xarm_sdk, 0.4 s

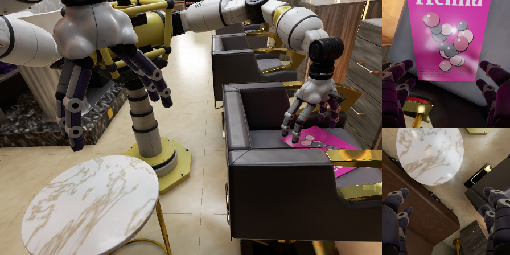R 780 -432 402, 0 0 -100, 0 100 0, 202, tips 29 -117 235, 29 116 235, -29 116 235, -29 -116 235. L 937 306 55, 0 0 -100, -30 -95 0, 184, tips 29 105 235, 29 -105 235, -29 -105 235, -29 104 235. Camera 1274 -616 662, -66 52 -54, 67 74 -10
right.set_servo_cartesian([779.5, -432.1, 401.9, 180.0, 0.0, 179.9])
right.set_gripper_position(850)
right.move_thumb(29.5, -116.6, 234.6)
right.move_index(29.5, 116.4, 234.7)
right.move_middle(-29.5, 116.4, 234.7)
right.move_ring(-29.5, -116.4, 234.7)
left.set_servo_cartesian([936.8, 306.2, 55.0, 179.8, 0.1, -17.6])
left.set_gripper_position(776)
left.move_thumb(29.5, 105.1, 234.8)
left.move_index(29.5, -104.7, 234.7)
left.move_middle(-29.5, -104.7, 234.7)
left.move_ring(-29.5, 104.5, 234.6)

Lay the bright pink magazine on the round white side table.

right.set_servo_cartesian([779.3, -431.8, 402.7, 180.0, 0.0, 179.9])
right.move_thumb(29.5, -116.6, 234.7)
right.move_index(29.5, 116.3, 234.7)
right.move_middle(-29.5, 116.3, 234.7)
right.move_ring(-29.5, -116.3, 234.7)
left.set_servo_cartesian([938.4, 303.5, 40.9, 180.3, 0.0, -18.1])
left.move_thumb(29.5, 104.8, 234.6)
left.move_index(29.5, -104.4, 234.8)
left.move_middle(-29.5, -104.4, 234.8)
left.move_ring(-29.5, 105.2, 234.7)
